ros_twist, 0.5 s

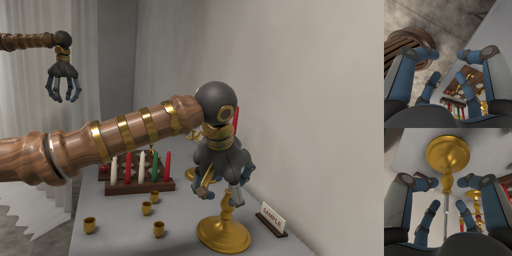R 577 -611 174, 51 16 -85, 32 88 36, 62, tips 0 -41 178, 40 0 179, 0 41 179, -41 0 179. L 471 360 259, 0 0 -100, 66 75 0, 59, tips 0 40 179, 39 0 179, 0 -39 179, -39 0 179. Camera 93 -936 468, 69 68 -24, 71 -69 11

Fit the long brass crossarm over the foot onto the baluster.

right_twist: {linear: {x: -0.049, y: 0.161, z: -0.007}, angular: {x: -0.06, y: 0.14, z: 0.21}}
right_gripper: {position: 0.063}
right_thumb: {thumb_x: 0.000, thumb_y: 0.000, thumb_z: 0.000}
right_index: {index_x: 0.000, index_y: 0.000, index_z: 0.000}
right_middle: {middle_x: 0.000, middle_y: 0.000, middle_z: 0.000}
right_ring: {ring_x: 0.000, ring_y: 0.000, ring_z: 0.000}
left_twist: {linear: {x: 0.000, y: 0.001, z: 0.000}, angular: {x: 0.00, y: 0.00, z: 0.00}}
left_gripper: {position: 0.059}
left_thumb: {thumb_x: 0.000, thumb_y: 0.000, thumb_z: 0.000}
left_index: {index_x: 0.000, index_y: 0.000, index_z: 0.000}
left_middle: {middle_x: 0.000, middle_y: 0.000, middle_z: 0.000}
left_ring: {ring_x: 0.000, ring_y: 0.000, ring_z: 0.000}
